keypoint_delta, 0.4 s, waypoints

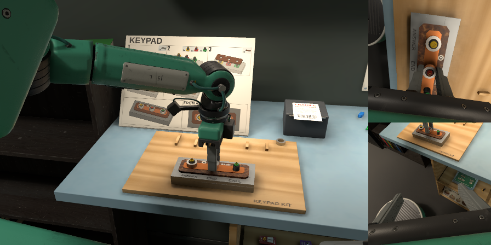R 222 339 322, -37 68 63, 88 4 48, 110. L 56 464 676, 0 100 0, 28 0 96, 24. Camera 523, -2 46 89, 100 3 0

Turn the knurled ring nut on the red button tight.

R500500500500500500500500500 L501500501506501464492500534
